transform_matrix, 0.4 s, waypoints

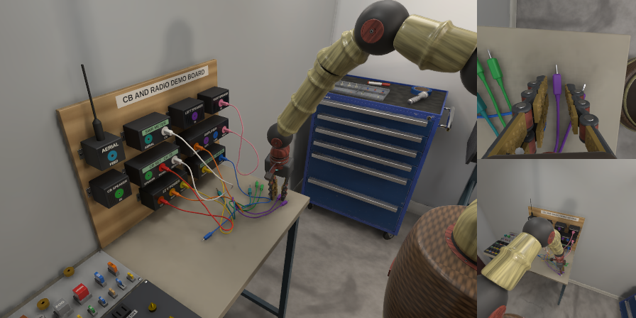R 636 -76 27, 6 -19 -98, -98 -21 -2, 23. Camera 158 736 743, 55 -66 -52, -77 -64 1
matrix: 0.202 -0.978 0.059 0.636 -0.960 -0.210 -0.187 -0.076 0.195 -0.019 -0.981 0.027; gripper: 0.023

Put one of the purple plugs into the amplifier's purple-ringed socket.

matrix: 0.202 -0.978 0.060 0.637 -0.960 -0.209 -0.187 -0.076 0.195 -0.020 -0.981 0.022
